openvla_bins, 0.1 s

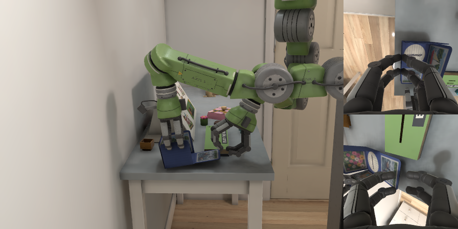R 159 113 1102, -46 86 21, 89 43 18, 20, tips 19 -18 131, 18 18 131, -18 18 131, -18 -18 131. L 11 89 1057, 16 94 29, 8 -30 95, 0, tips 18 7 146, 18 -5 146, -18 -6 146, -18 7 146. Base. Camera 457, -5 -96 -27

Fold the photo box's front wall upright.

125 132 129 128 128 128 40 128 128 128 128 128 128 128 128 128 128 128 128 128 128 128 128 128 128 0 128 128 128 128 128 128 128 128 128 128 128 128 128 128 128
